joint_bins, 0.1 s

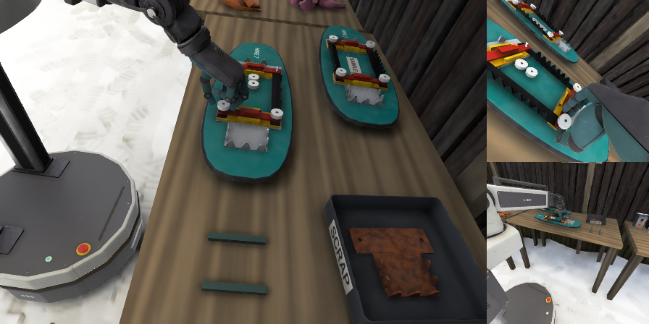R joints 11 83 26 9 -47 -17, 649 -84 925, -2 -1 -100, 100 2 -2, 32, tips 15 24 122, 24 71 123, 6 71 123, -9 31 78, -18 32 70. Torso joints 692. Base. Camera 705 -640 1338, 1 68 -73, 99 10 10

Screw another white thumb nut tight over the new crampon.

134 129 141 152 106 78 88 128 128 128 128 128 128 128 128 128 128 128 128 128 128 128 128 128 128 128
